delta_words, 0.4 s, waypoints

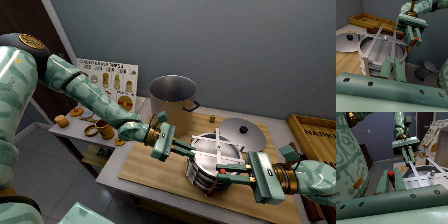R 144 364 154, -97 15 16, 16 -1 99, 14. L 76 390 231, 92 34 -20, -21 0 -98, 9. Base. Camera 1411, 0 68 73, 100 0 0

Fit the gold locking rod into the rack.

R down 1 near 1 tipaway 0 open 20 L left 1 tipaway 0 close 9 B500500500
